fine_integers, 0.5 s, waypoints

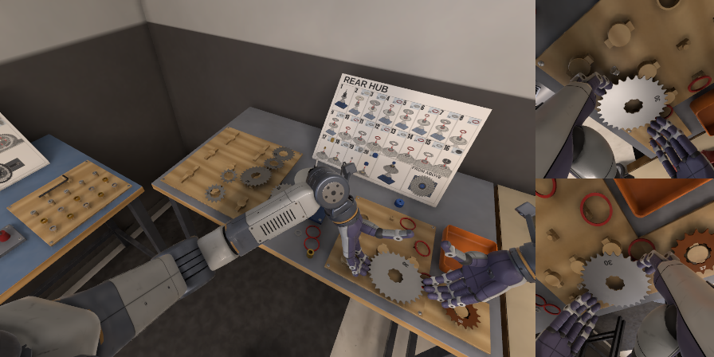R 435 -259 96, -3 97 -22, 0 -22 -97, 96, tips 16 -36 106, 20 130 106, 3 132 107, -13 131 104, -31 125 84. L 447 -186 95, -27 -94 -21, -6 -20 98, 96, tips 15 37 107, 20 -131 106, 4 -131 107, -13 -130 105, -30 -123 86. Base. Head 13 45. Camera 128 19 598, 68 16 -71, 23 -97 0
43461,-25891,9610,-17948,-259,238,9600,1555,-3605,10595,2037,13032,10618,343,13163,10724,-1256,13075,10429,-3094,12473,8380,44703,-18566,9459,17703,-2491,-2003,9600,1549,3666,10666,2025,-13074,10633,368,-13123,10735,-1253,-13030,10482,-3043,-12308,8580,0,0,0,2288,7921

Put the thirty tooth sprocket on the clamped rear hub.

43512,-25331,10656,-17777,-275,274,9600,1506,-3616,10669,2134,12915,10760,438,12905,10885,-1216,13051,10478,-3089,12487,8364,44561,-19129,10534,17626,-2488,-2021,9600,1553,3688,10647,2069,-12973,10721,397,-13029,10848,-1246,-13047,10470,-3110,-12472,8271,-15,5,-2,2287,7922
